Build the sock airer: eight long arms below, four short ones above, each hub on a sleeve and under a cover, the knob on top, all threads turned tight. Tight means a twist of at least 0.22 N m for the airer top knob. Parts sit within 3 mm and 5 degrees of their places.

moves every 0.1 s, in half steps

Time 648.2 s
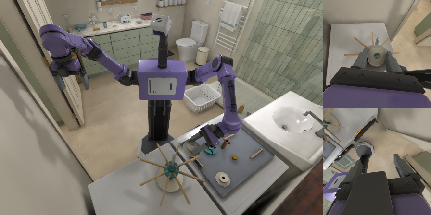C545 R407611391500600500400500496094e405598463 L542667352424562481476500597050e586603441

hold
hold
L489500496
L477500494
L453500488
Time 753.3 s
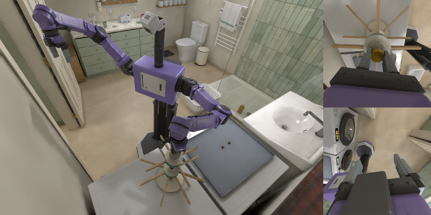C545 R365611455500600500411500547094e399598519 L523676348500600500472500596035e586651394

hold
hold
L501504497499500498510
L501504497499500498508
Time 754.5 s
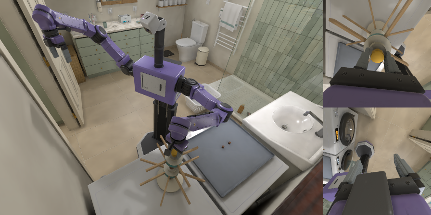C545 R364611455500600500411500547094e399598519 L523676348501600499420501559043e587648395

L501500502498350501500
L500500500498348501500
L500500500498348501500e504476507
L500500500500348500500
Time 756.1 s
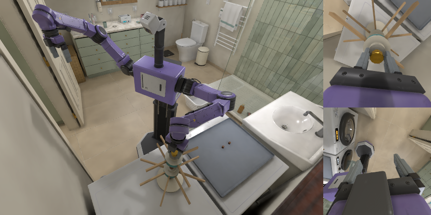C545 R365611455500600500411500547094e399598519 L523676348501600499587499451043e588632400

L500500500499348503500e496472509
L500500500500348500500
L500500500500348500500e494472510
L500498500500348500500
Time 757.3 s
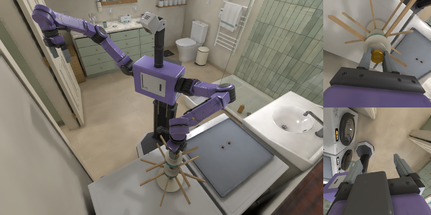C545 R364611455500600500411500547094e399598519 L523676347501600499563500578034e586622403

L502500504500508500500e505510497
L502500504500546500500e508520494
L501500502500590500500
L502500504502626499500
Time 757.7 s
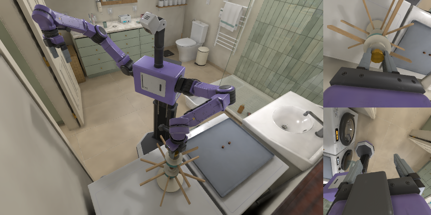C545 R364611455500600500411500547094e399598519 L523676347501600499581500558034e586624403

L502500504502644499500e509536487
L502500504502650499500
L502500504502654499500
L502500504502654499500e505532488
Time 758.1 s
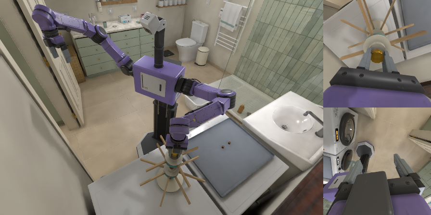C545 R364611455500600500412500547094e399598519 L523676347500600499599500483034e588629401

L504500503501654497500
L504500503501654497500
L504498503501654497500e502530490
L504498503501654497500
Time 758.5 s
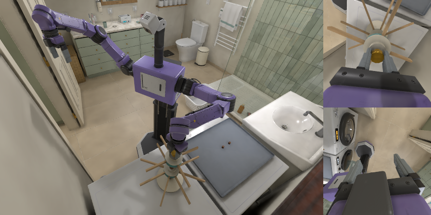C545 R364611455500600500411500547094e399598519 L522676347500600499555500417034e588634399

L504498503501654497500
L504498503501654497500
L504498503499654498500e500528491
L504498503499654498500
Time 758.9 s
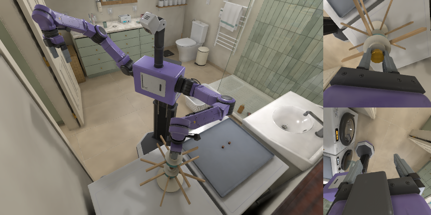C545 R364611455500600500412500547094e399598519 L522676347500600500477500403034e588637398

L504498503499654498500
L504498503499654498500
L503498501499654498500e495526491
L503498501499654498500
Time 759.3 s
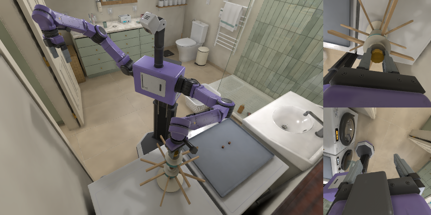C545 R364611455500600500411500547094e399598519 L523676348500600500413500451034e588641397

L503498501499654498500
L503498501499652498500e496528493
L503498501499652498500
L503498501499652498500
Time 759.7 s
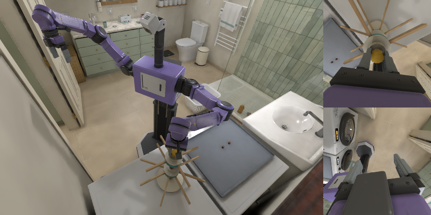C545 R364611455500600500411500547094e399598519 L523676348500600500405500530034e588646396

L503498501499652498500
L503498501499652498500e491528491
L503498501499644498500
L503498501499608498500
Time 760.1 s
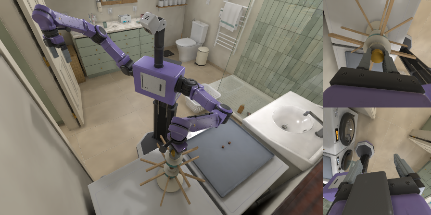C545 R364611455500600500411500547094e399598519 L523676347500600500455500589034e587650395

hold
L503498501499528498500
hold
hold
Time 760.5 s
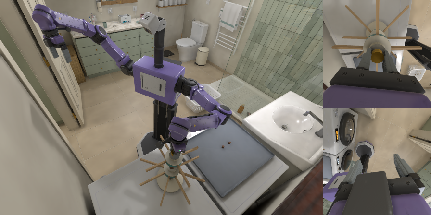C545 R364611455500600500411500547094e399598519 L523676347500600500473500596034e586651394

hold
L503498501499500498510
L503498501499500498509
L501498502499492498500
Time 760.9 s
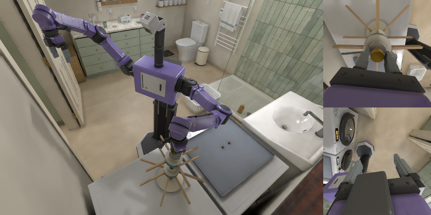C545 R365611455500600500411500547094e399598519 L523676348500600499473501596043e586651394

L498500501500454500500
L498500501500410500500
L500500500498374501500e504478504
L500500500498358501500
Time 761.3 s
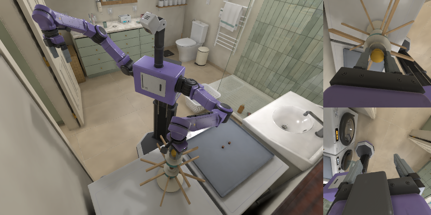C545 R364611455500600500411500547094e399598519 L523676348501600499433501574043e587649395

L501500502498352501500
L501500502499350503500e505476506
L500500500499348503500
L500500500498348501500
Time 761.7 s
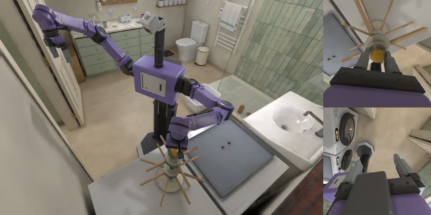C545 R365611455500600500411500547094e399598519 L523676348500600499400500503043e588645396

L500500500500348500500e504478507
L500498500500348500500
L500498500500348500500
L500498500498348501500e501478506
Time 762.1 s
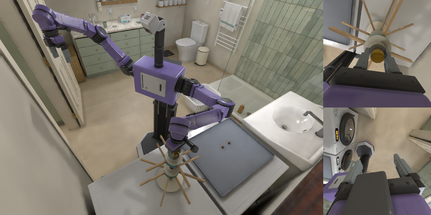C545 R365611455500600500411500547094e399598519 L523676348501600499430500429043e588641397

L500500500498348501500
L500500500498348501500
L502500499498348501500
L500500500499348503500e499474507
